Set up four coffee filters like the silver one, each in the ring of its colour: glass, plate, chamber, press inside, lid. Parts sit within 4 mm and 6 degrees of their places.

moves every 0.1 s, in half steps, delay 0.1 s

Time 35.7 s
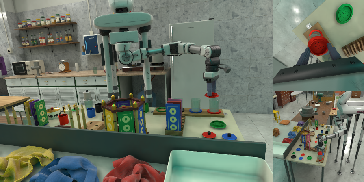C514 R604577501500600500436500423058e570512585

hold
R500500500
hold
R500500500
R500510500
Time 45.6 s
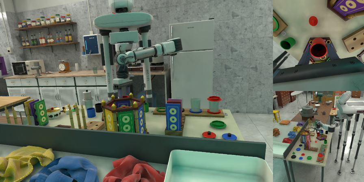C514 R481577505500600500436500423051e559507544

R610490497
R610492497
R610492497
R610490499
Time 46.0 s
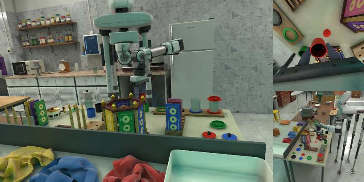C514 R505575504500600500436500423051e567508566

R610490499
R610490497
R610492497
R610492497
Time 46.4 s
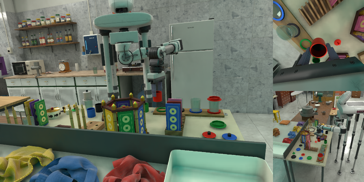C514 R528573504500600500436500423051e570508582

R610490497
R608490497
R608490497
R610492499
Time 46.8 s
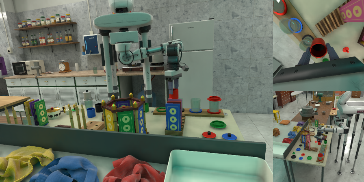C514 R554570503500600500436500423051e570509592

R610492499
R610492497
R610492497
R608492497
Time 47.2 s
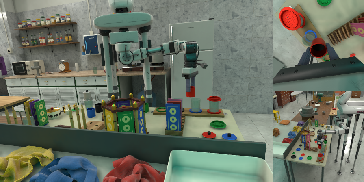C514 R575569502500600500436500423051e570509593

R608492497
R602494497
R592498498
R568506496
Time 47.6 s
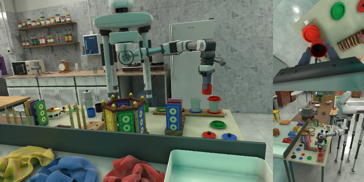C514 R597567502500600500436500423051e570510589

R542510496
R518508498
hold
R500500500
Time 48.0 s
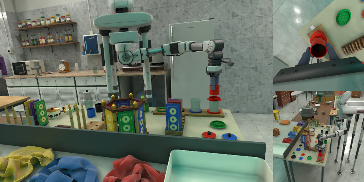C514 R605568501501600500436500423051e570511585

hold
R500502498
R498514498
R498526498
R498530498
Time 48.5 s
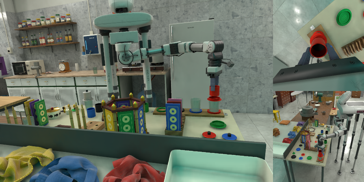C514 R605571501501600500436501423051e570513585

R500526500
R500516500
hold
hold
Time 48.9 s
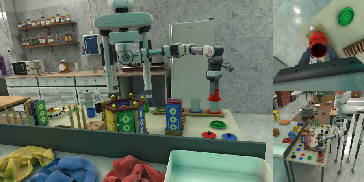C514 R605575501501600500436501423051e570514585

hold
R500500500500500500512
hold
hold
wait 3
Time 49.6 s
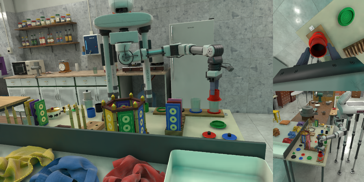C514 R605575501501600500436501423063e570514585

hold
hold
R500478500
R498458500
R488450499
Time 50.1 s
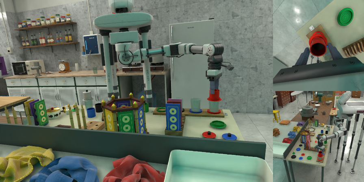C514 R605572501501600500436501423063e570514585

R474460498500500500467
R443476495
R415494493
R397510491
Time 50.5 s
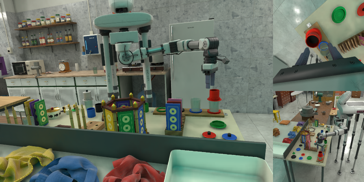C514 R594565500501600500436501423059e570509588

R389518491e501508510
R387524492
R389526489
R389530489
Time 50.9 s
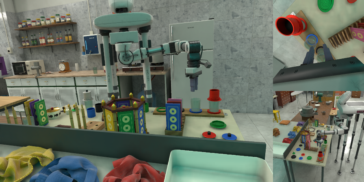C514 R573569499502600500436501423030e570510589

R389532491
R389532491
R391532489
R391534491
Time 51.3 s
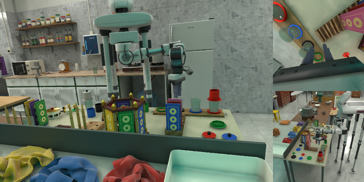C514 R550576497501600500436501423030e570511586

R391534491
R391534491
R391534491e492524434
R391534489
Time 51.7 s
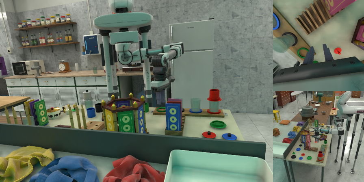C514 R526583495501600500436501423030e570513575

R391534491
R395534491
R405534492
R429532494
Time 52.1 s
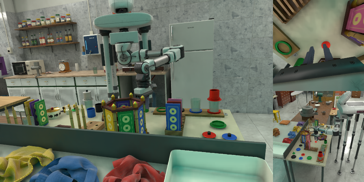C514 R504591493501600500436501423030e567518559

R455526496
R480516500
hold
R500500500
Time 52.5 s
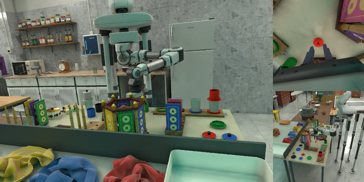C514 R495595493501600500436500423030e563521550

hold
R500502500
R500514500
R500526500500502500478
R500528500
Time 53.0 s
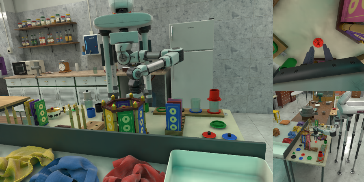C514 R495597493501600500436500423030e563522550

R500524500
R500514500
hold
hold
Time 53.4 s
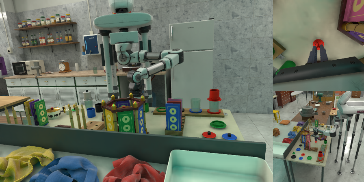C514 R495601493501600500436500424011e563524550

R500504500500500500497
R500504500500500500497
R500504500500500500497
R500504500500500500497
R500504500500500500497
R504496500500500500497e503504506
R510482499500500500497
R530470501500500500497
R557464505500500500497
R581460507500500500497
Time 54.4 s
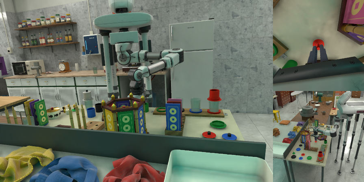C514 R500597493501600500436500423011e565521555

R595458508500500500497
R601458509500500500497e519480579
R603458509500500500497e514482575
R603458509500500500497
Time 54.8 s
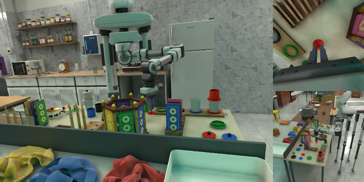C514 R520588495501600500436500424011e569516572

R603458509500500500497
R603460509500500500497
R605460507500500500497
R603460507502500500497
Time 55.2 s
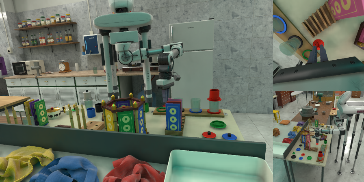C514 R539580496500600499435500424011e570512581

R603460509502498498497
R603460509500498498497
R603460509500500500497
R605460507
